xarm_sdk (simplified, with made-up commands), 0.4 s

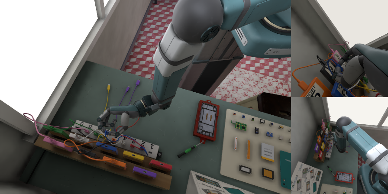R 260 -561 988, 79 -59 -14, -59 -80 10, 1, tips 19 35 106, 18 57 108, 6 45 62. Base. Camera 434 -503 1599, -43 15 -89, 18 98 7
arm.set_servo_cartesian([260.2, -561.0, 988.0, 145.4, -80.1, -1.9])
arm.set_gripper_position(11)
arm.move_thumb(18.9, 34.5, 106.2)
arm.move_index(18.3, 56.9, 108.5)
arm.move_middle(6.5, 44.7, 62.4)
base.move(0.0, 0.0, 0.0)

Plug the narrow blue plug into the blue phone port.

arm.set_servo_cartesian([295.9, -569.8, 979.7, 139.2, -80.2, 7.2])
arm.set_gripper_position(0)
arm.move_thumb(20.0, 43.1, 101.8)
arm.move_index(19.9, 49.9, 104.6)
arm.move_middle(6.5, 44.7, 62.8)
base.move(-0.1, 0.0, 0.0)
